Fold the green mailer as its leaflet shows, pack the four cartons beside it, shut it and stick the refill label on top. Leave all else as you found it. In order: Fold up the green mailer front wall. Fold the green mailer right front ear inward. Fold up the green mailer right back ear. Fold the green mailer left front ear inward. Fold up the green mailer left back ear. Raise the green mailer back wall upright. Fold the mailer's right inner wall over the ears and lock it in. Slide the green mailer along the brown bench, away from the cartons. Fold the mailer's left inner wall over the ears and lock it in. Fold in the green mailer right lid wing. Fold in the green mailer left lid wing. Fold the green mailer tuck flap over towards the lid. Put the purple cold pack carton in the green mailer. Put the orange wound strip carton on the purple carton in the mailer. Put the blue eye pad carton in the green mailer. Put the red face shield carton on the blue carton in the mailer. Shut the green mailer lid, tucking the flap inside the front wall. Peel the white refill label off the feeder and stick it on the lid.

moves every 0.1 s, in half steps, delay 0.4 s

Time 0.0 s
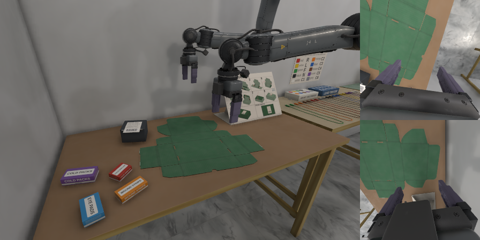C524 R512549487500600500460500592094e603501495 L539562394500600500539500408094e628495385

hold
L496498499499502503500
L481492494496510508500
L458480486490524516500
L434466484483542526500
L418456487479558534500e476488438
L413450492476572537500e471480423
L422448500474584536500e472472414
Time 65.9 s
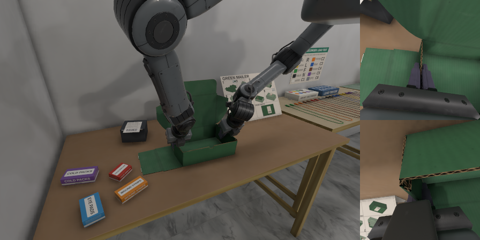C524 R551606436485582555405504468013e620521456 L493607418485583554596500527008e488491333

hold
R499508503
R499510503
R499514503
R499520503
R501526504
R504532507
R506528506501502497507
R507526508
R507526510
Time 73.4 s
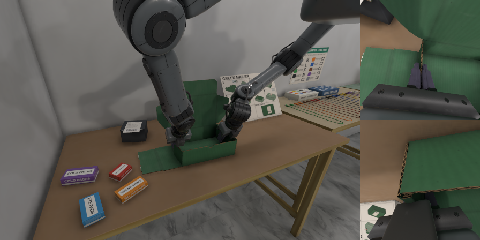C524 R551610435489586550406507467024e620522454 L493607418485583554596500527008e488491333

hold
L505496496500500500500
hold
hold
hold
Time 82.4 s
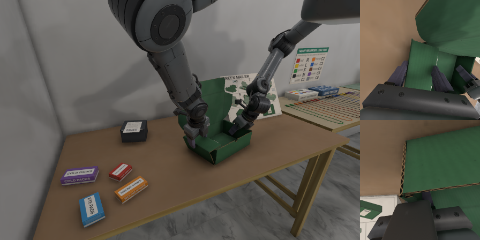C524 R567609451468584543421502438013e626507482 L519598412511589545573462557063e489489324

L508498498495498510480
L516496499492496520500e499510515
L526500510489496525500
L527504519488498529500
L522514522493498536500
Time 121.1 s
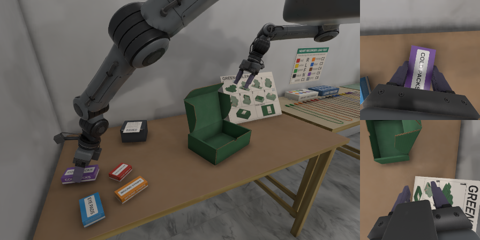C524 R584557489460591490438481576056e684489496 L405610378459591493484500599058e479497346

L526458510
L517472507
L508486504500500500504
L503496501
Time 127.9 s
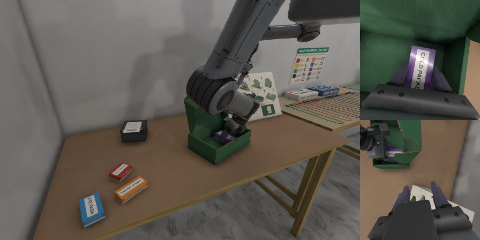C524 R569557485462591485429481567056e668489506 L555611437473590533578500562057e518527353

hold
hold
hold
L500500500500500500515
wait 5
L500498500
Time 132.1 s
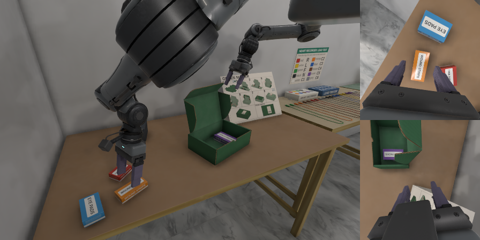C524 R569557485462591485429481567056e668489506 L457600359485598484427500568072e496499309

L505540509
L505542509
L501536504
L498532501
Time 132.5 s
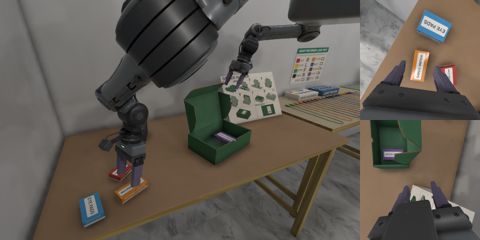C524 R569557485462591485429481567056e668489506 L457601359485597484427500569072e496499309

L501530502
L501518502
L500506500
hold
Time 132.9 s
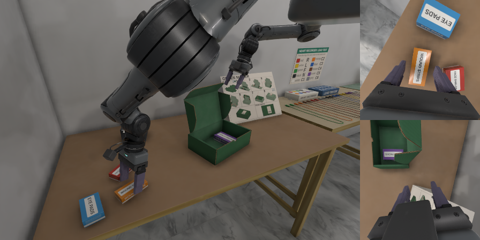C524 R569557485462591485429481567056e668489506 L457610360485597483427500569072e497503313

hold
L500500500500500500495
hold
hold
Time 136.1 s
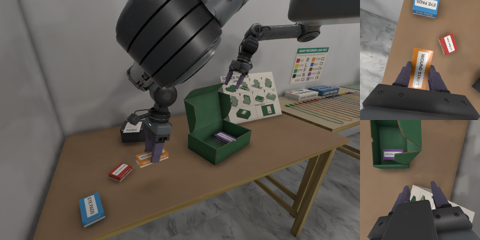C524 R569557485462591485429481567056e668489506 L478588372477597490455498589044e497499307

L618498560502582506500
L611498563502574506500
L597500567501550504500
L586502571501526502500
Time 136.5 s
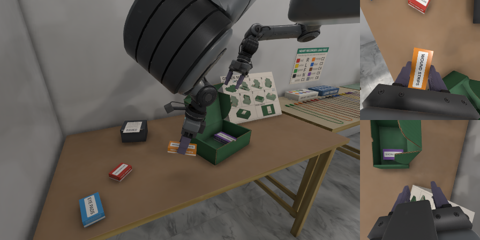C524 R569557485462591485429481567056e668489506 L504588384470595508521498598044e499500306

L583504576500514500500
L580504579500510500500
L578504580501510502500
L576504578501510502500
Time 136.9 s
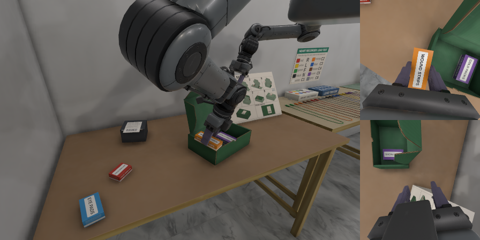C524 R569557485462591485429481567056e668489506 L528588398474594524567499574044e495503316

L568502573502510499500
L559502559500508500500
L541500541500506500500
L528500527
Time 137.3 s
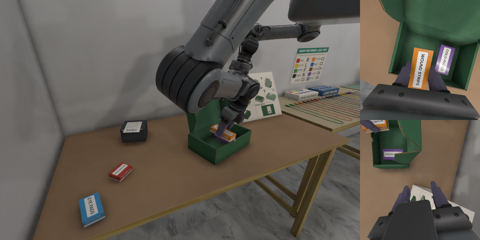C524 R569557485462591485429481567056e668489506 L546589415476594526574500567044e504518333

L513500513
hold
hold
hold
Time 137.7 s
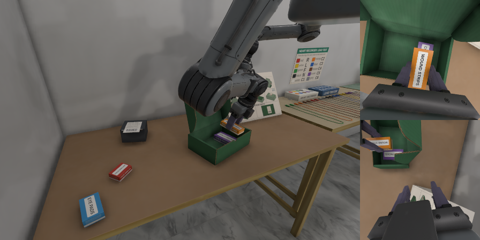C524 R569557485462591485429481567056e668489506 L559589429477593528578500563044e514525346

L485516518497502497500
L473536534492502494500
L478558530486500490500e561526493
L488568516484500488500
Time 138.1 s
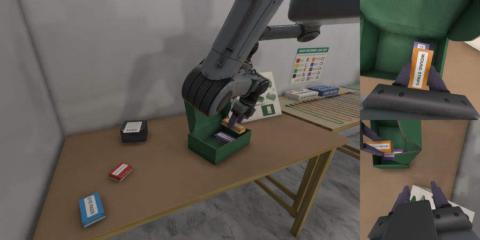C524 R569557485462591485429481567056e668489506 L560589431478593528578500562044e515526348

L497556503491500492500
L498532501497500497500
L497514499
hold
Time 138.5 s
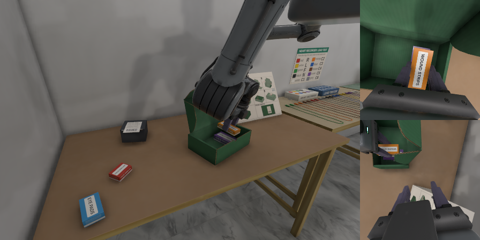C524 R569557485462591485429481567056e668489506 L556597436482596522578500562044e523529347

L502502499500500500500
hold
L500502500500500500533
hold
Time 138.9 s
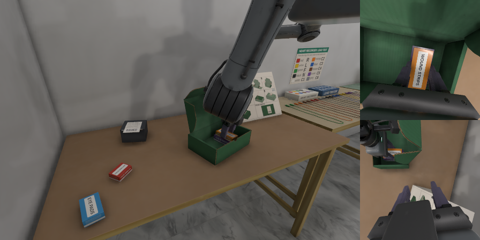C524 R569557485462591485429481567056e668488506 L556605436486597517578500562044e527530348

hold
hold
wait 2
L501492497
L506458487506500504500
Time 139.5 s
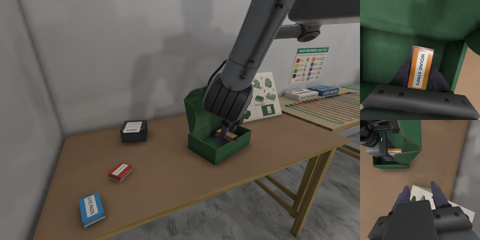C524 R569557485462591485429481567056e668489506 L556606436486597517578500562061e527530348

L508426472514500510500
L499424452514500512500
L485440435512500511500
L455468420
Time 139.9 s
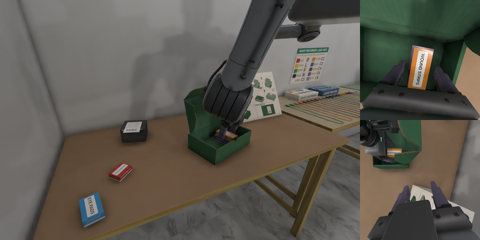C524 R569557485462591485429481567056e668489506 L556604436485597518578500562077e527530348

L420490410
L406498404
L407500406e432416415
L407502413499502498500e445412415
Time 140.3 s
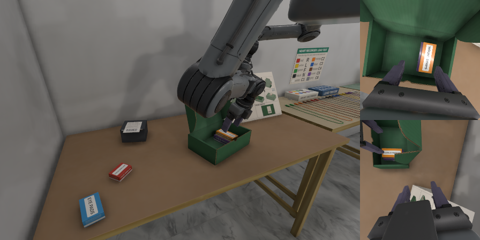C524 R569557485462591485429481567056e669488506 L555589424478593528579500562077e512524342

L403502416497502499500e457410419
L393500423497502499500
L385500432495504497500
L383500437494504496500
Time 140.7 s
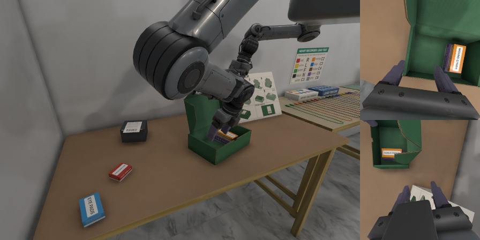C524 R569557485462591485429481567056e669488506 L534588404478594528579500562077e496508324

L381500438494504496500
L385502436495504497500
L389502435495502497500
L389500435497502497500
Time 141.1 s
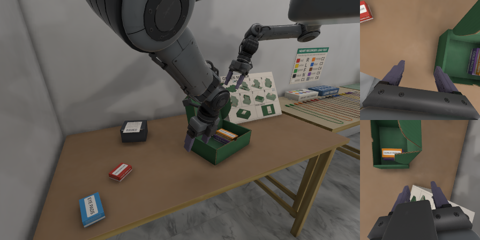C524 R569557485462591485429481567056e669488506 L510588387480595526580500560077e489488308

L388500433497502497500
L387502431496502499500
L388502433496504499500
L388502433497504497500
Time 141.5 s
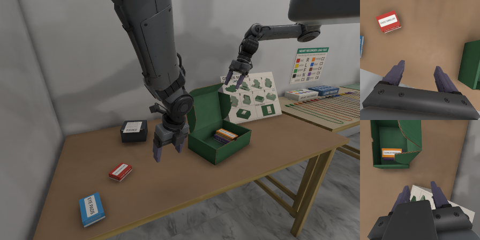C524 R569557485462591485429481567056e669489506 L485589373484596523581500558077e488474299

L391504435497502497500
L401516440
L412528449497502499500
L432538459
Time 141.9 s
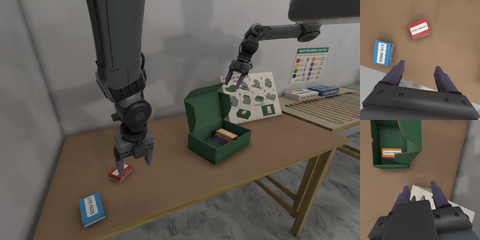C524 R569557485462591485429481567056e669489506 L460589358486597521583500556077e489467295

L450542470
L470536478
L481524487
L490512495
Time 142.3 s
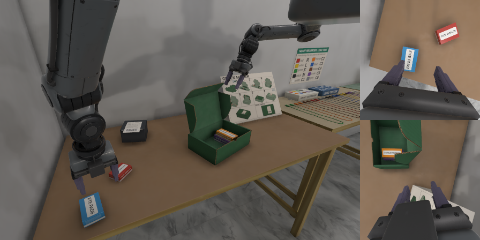C524 R569557485462591485429481567056e668489506 L439593345488597519584499555077e487470298

L496504499
hold
hold
L501520504e494508514
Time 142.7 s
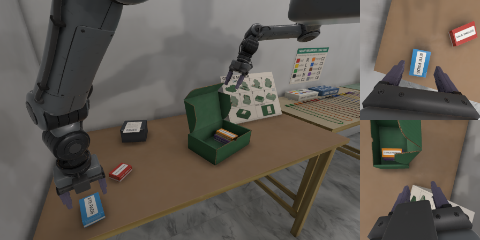C524 R569557485462591485429481567056e668489506 L433600341488597519584499555077e486476303

L501540508e494524527
L501542508
L503536501
L499532498
L500530500
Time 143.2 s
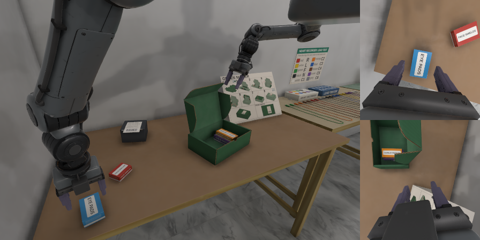C524 R569557484462591485429481567056e668489506 L432602341488597519584500555077e485478305

L500518500
L500506500
hold
hold
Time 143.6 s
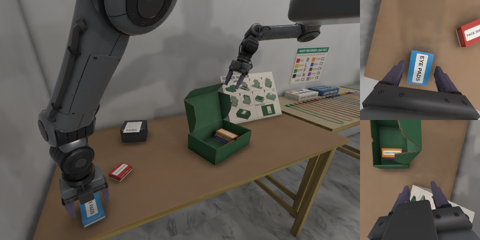C524 R569557485462591485429481567056e668489506 L432611342488597519584500555077e485484310

L500500500500500500495
hold
hold
hold
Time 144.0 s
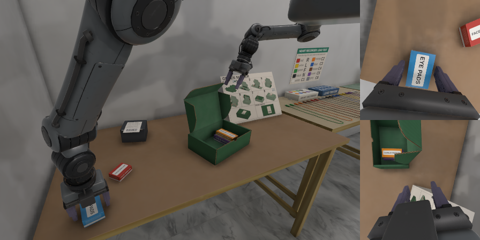C524 R569557485462591485429481567056e668489506 L433613342488597519584500555077e485486312

L500500500500500500495
hold
L500500500500500500495
hold
L500500500500500500495
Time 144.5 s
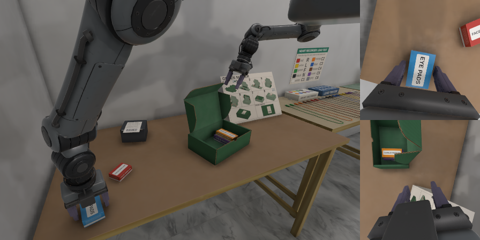C524 R569557485462591485429481567056e668489506 L432613342488597519584500555072e485486312

hold
L500500500500500500495
hold
L500500500500500500495
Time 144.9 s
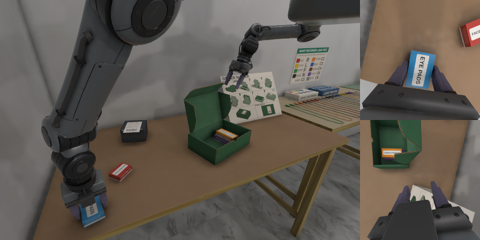C524 R569557485462591485429481567056e668489506 L432613342488597519584500555062e485486312

hold
L501494502500500500495
L503462503
L508426504500500500504
L523408513
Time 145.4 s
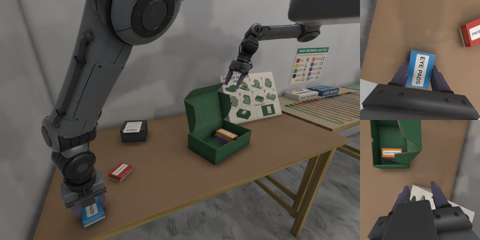C524 R569557485462591485429481567056e668489506 L432613342488597519584500555054e485486312

L545408529
L569430545502500499500
L587454554503500501500
L601478560503498501500
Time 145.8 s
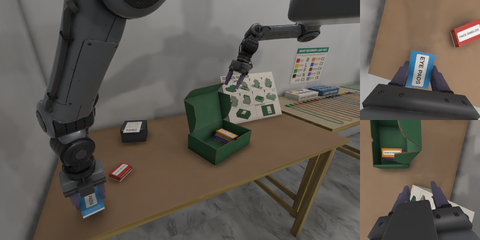C524 R569557485462591485429481567056e668489506 L434602343487597519584500555054e485479306

L609492564504496501500
L614500566504498501500
L614500566503498503500
L614500566503498503500
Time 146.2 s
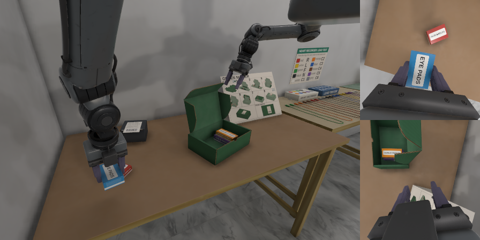C524 R569557485462591485429481567056e668489506 L450588353486597520584501555054e488467296

L613500564505496503500
L613502562
L610500561504498501500e497550535
L613500562505498503500e498556540
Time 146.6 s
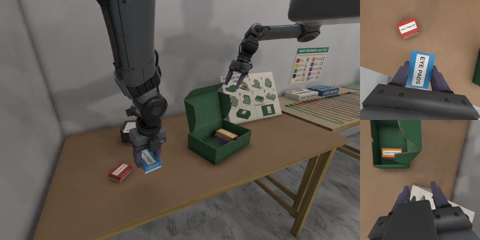C524 R569557485462591485429481567056e668489506 L475588368484596522582501557054e488468296

L617500563505496503500e505570547
L620502564505496503500e513580553
L612502567506496504500e519584559
L595502572
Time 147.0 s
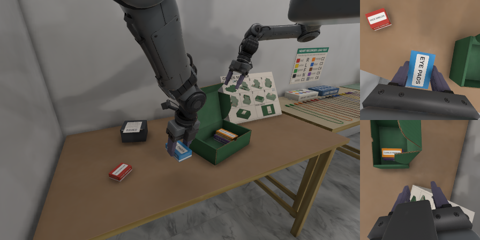C524 R569557485462591485429481567056e668489506 L500588382482595524581500559054e488478301

L579504575503498501500
L561504573
L550504564
L536504547
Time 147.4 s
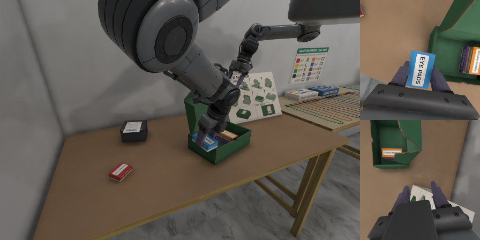C524 R569557485462591485429481567056e668489506 L525588396479594527579500561054e490495313

L522502531503498501500
L509500514
L502500506500500500500
hold
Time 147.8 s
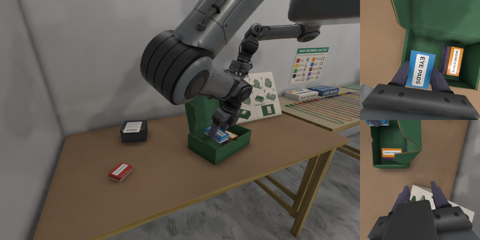C524 R569557485462591485429481567056e668489506 L538589412478594528579500562054e498511326

hold
L491518511497502497500
L483538520492502494500
L490554516489500493500e546532500
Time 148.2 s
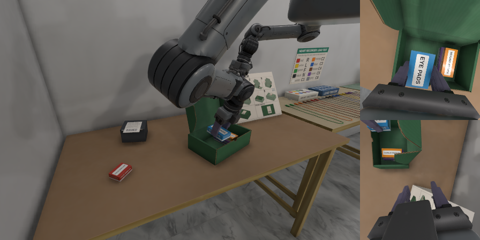C524 R569557485462591485429481567056e668489506 L540589415478593528578500562054e500514331

L494562508491500492500e533524510
L497568503491500492500e517516520
L496566501492500494500
L501550502494500496500
